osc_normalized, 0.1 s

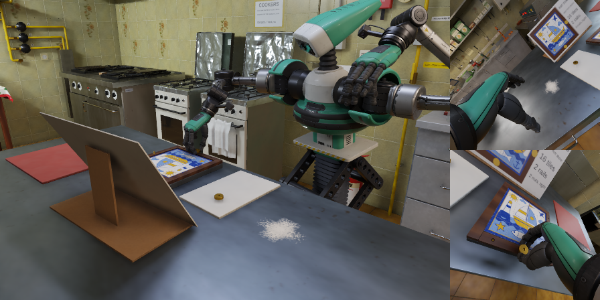R 513 -197 47, 2 1 -100, 100 4 2, 16, tips 15 32 124, 23 63 125, 5 63 125, -10 40 59, -21 39 54. L 379 366 307, 16 0 -99, -99 0 -16, 96, tips 15 12 123, 21 -106 124, 4 -106 125, -13 -107 122, -28 -104 102. Base. Camera 1090 847 468, -53 -78 -34, -83 56 -1

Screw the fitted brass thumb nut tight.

[-0.001, -0.002, -0.004, 0.002, -0.011, -0.090, 0.97, 0.000, 0.000, 0.000, 0.000, 0.000, 0.000, 0.001, 0.004, 0.007, 0.000, 0.000, 0.000, -0.002, 0.005, -0.007, 0.000, 0.000, 0.000, 0.000, 0.000, 0.000, -1.00, 0.000, 0.000, 0.000, 0.000, 0.000, 0.000, 0.000, 0.000, 0.000, 0.000, 0.000, 0.000, 0.000, 0.000, 0.000, 0.000, 0.000, 0.000]
